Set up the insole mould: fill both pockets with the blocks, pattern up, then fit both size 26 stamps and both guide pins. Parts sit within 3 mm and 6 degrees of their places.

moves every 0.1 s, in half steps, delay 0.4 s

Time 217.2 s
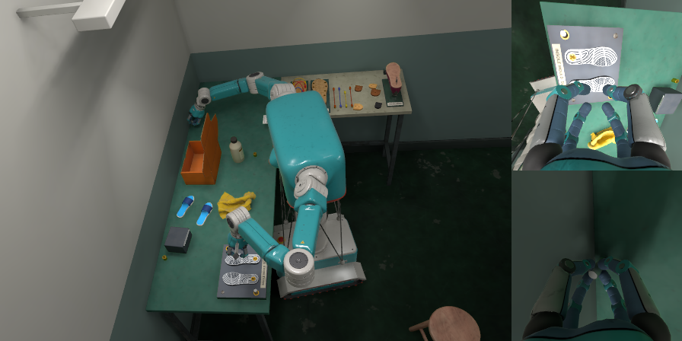C550 R353891664447585503555537425012t500487623i512500623m500513623r487500623e453834665 L432851434483598493426483435027t500521623i521500623m500480623r480500623e492794386

R544494496
R546496497t500505498i492500496m500491496r509500496
R538500498t500506497i491500495m500490495r510500495
R527502499t500507497i490500494m500489494r511500495
R516502499
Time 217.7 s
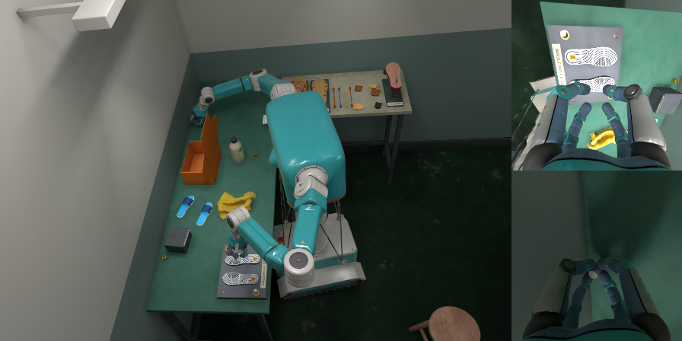C550 R361890663447585503555537425012t500488623i512500623m500513624r487500623e460831669 L432851434483598493426483435027t500521623i521500623m500480623r480500623e492794386

R507500499i490500495
hold
hold
hold
R497498501500500485500
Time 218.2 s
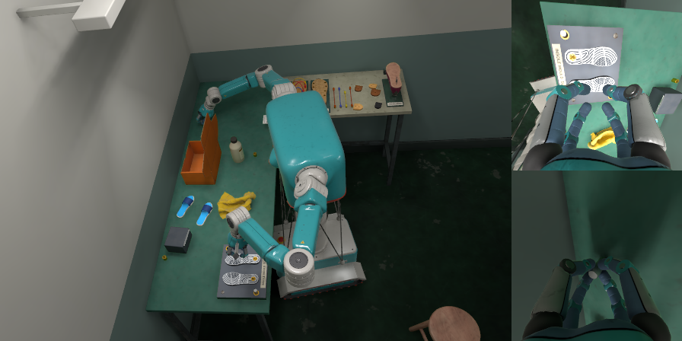C550 R367891663447585503555537425011t500488623i512500623m500513623r487500623e465830672 L432851434483598493426483435027t500521623i521500623m500480623r480500623e492794386

R496498500499500473500
R497498501498500479500
hold
hold
hold
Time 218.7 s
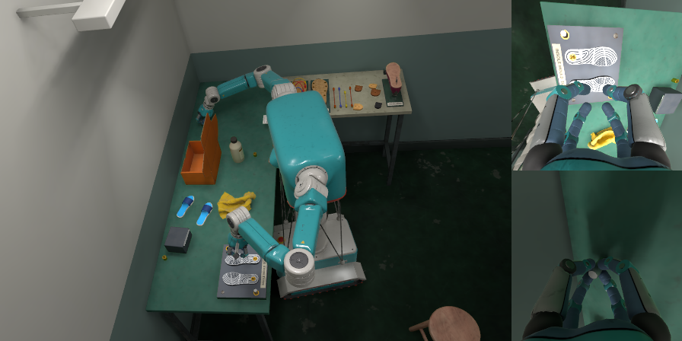C550 R367891663455590503558531425011t500488623i512500623m500513623r487500623e461829670 L432851434483598493426483435027t500521623i521500623m500480623r480500623e492794386

R501498498
hold
Rt500503499i495500498m500495498r506500498
R500498500499500502500t500499500i499500500m500499500r501500500
R500496500498500499500t500499500i502500500m500501500r499500500
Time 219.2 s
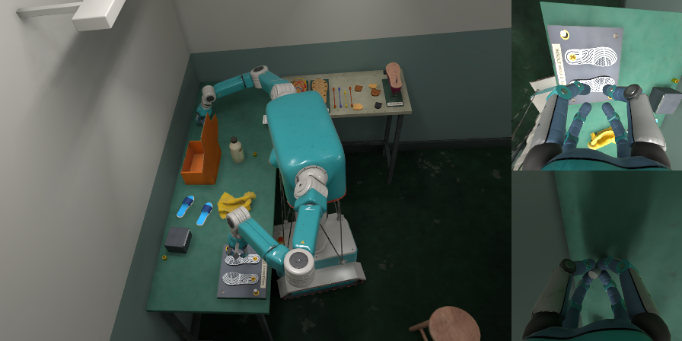C550 R367892663459591503559529425011t500488623i512500623m500512623r487500623e459829670 L432851434483598493426483435027t500521623i521500623m500480623r480500623e492794386

R500496500499500493500t500497500i503500500m500503500r497500500
R498496499500500485500t500497499i504500499m500504499r496500499
R498494499499500478500t500493499i508500499m500508499r492500499
R498492499498500475500t500493500i508500500
R497492501497500472500r495500500
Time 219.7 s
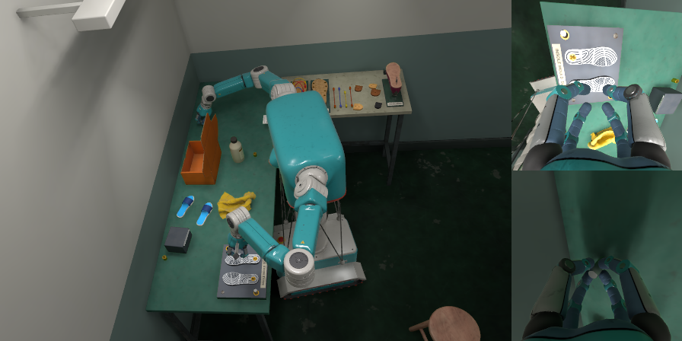C550 R367891663460592502560527425015t500486624i513500623m500514624r485500624e459829670 L432851434483598493426483435027t500521623i521500623m500480623r480500623e492794386

R497492501497500472500
R498492499499500473500
R498494499500500476500
R500494500498500479500
R500496500498500486500
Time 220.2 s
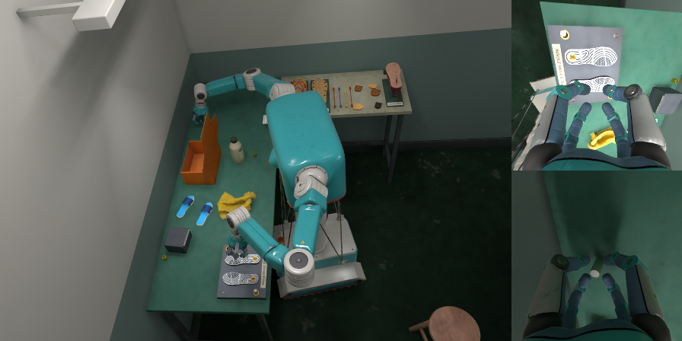C550 R366890663483599501565511425030t500478623i522500623m500522623r478500623e447828664 L432851434483598493426483435027t500521623i521500623m500480623r480500623e492794386

R500496500499500493500
hold
hold
R502498501
hold
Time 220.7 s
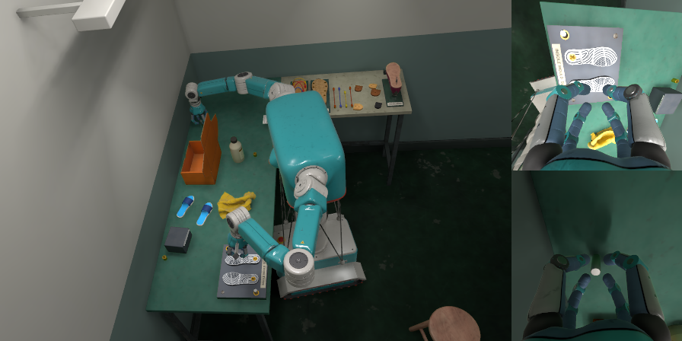C550 R366890663500600499566500425031t500478623i522500623m500522623r477500623e438827658 L432851434483598493426483435027t500521623i521500623m500480623r480500623e492794386

hold
R500500504503500499500t500505500i496500500m500497500r504500500
R497502505t500512500i488500500m500489500r512500500
R498502504t500512500i488500500m500489500r512500500
Rt500506500i494500500m500490500r506500500
Rt500503500i495500500m500497500r505500500
Rt500508495i488500493m500488493r513500493
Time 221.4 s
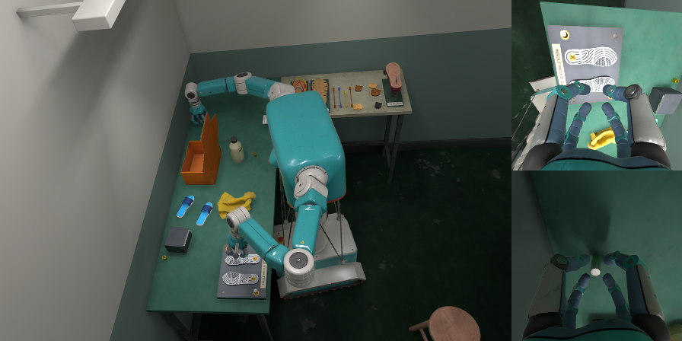C550 R366890664500600501566500425027t500480623i521500623m500521623r479500623e437827658 L432851434483598493426483435027t500521623i521500623m500480623r480500623e492794386

Rt500516490i478500486m500479486r523500485
Rt500517488i477500483m500476483r525500482
Rt500512493i483500489m500482489r519500488
Rt500512492i482500488m500480487r520500487
R500494500t500514491i480500486m500477485r523500484
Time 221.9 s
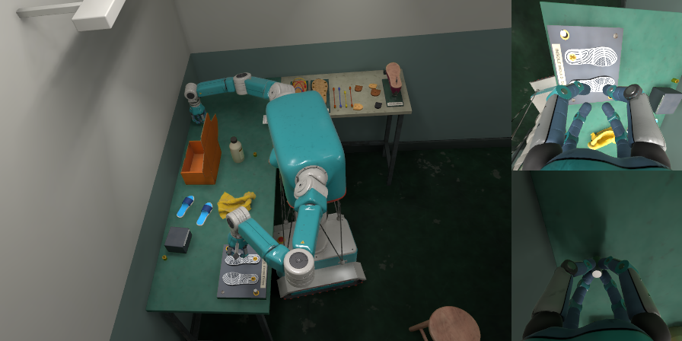C550 R366890664500600501566500425010t500490623i511500623m500513623r488500624e437827658 L432851434483598493426483435027t500521623i521500623m500480623r480500623e492794386

R500484500t500515491i479500486r524500484
R502470501500502500500t500515490i478500485m500476484r524500483
R503440499500506504500t500516490m500476483r525500483
R506410496503508508500
R514390493504512511500t500518488i475500482m500472480r528500479
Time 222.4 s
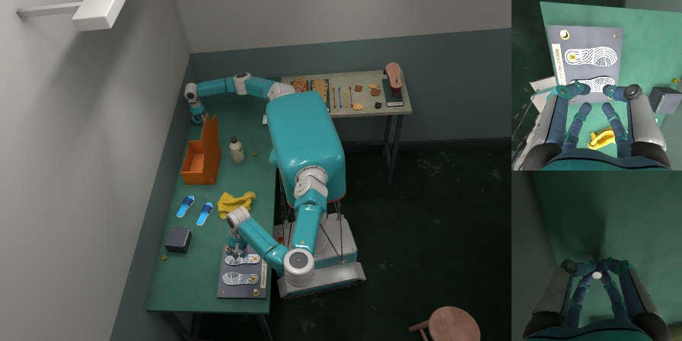C550 R366889664500600501565500424009t500490622i510500622m500513623r488500623e437826658 L432851434483598493426483435027t500521623i521500623m500480623r480500623e492794386

R520384489504518515500t500520486i472500478m500470477r531500476
R527386484505520518500t500522484i469500475m500467473r533500472e542454537
R535390476504520520500e546454534
R547398469504522520500i470500475e555448534
R558404461504522520500m499467472r534500471e558440531
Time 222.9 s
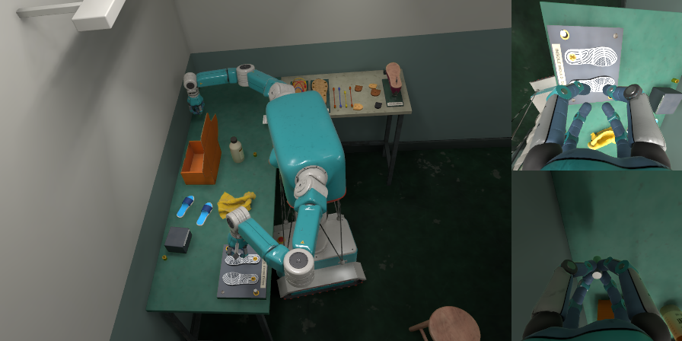C550 R368866663492600504557508418008t500491622i510500622m500512622r488500623e444816666 L432851434483598493426483435027t500521623i521500623m500480623r480500623e492794386

R568414452502520519500e561436526 Le503492499
R573426447500518513500
R568440452498514510500t500522483i469500474
R559460457498510508500
R540482470m499466471r534500470
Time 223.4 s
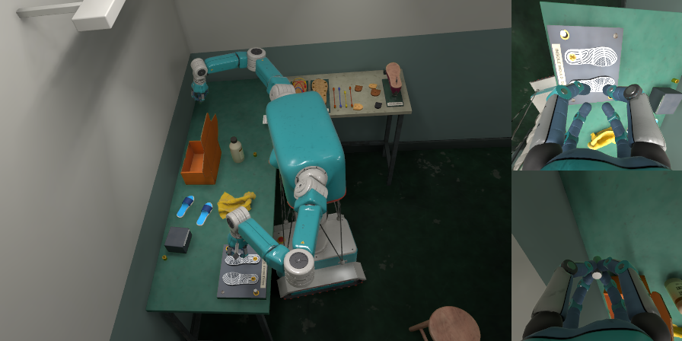C550 R381840654475596512537521409008t500491622i510500622m500512622r488500623e460801675 L432851434483598494426483435027t500521623i521500623m500480623r480500623e492794386

R525500485499502502500t500523483i469500473m499466470r535500469
R511502494i468500472m499465469r535500468
Rm499465469
Rm499465469
Rm499465469
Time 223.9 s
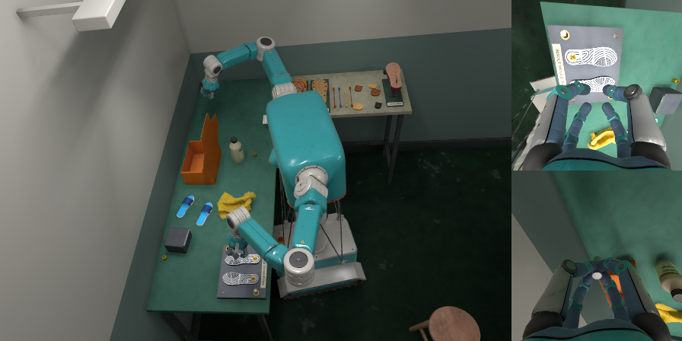C550 R394831644469594514528523407008t500491622i509500622m500512622r488500623e469794677 L432851434483598493426483435027t500521623i521500623m500480623r480500623e492793386

Rm499465469
hold
B498500501
B490500504
B480499508
B470500508
B461501507
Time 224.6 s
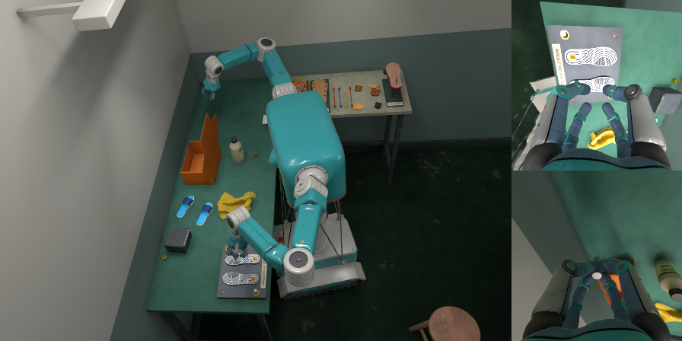C550 R395831644469594514528523407008t500491622i509500622m500512622r488500622e469794677 L432851434483598493426483435027t500521623i521500623m500480623r480500623e492793386

Ri468501473m499465469 B452501514
Ri468501473m499465469 B445501520
R504496500i468501473m499465469r536501468 L506496501 B440501524
Ri468501473m499465469r536501468 B436502529
Rt499523483i468501473m499465469r536501468 L503498499 B434502532
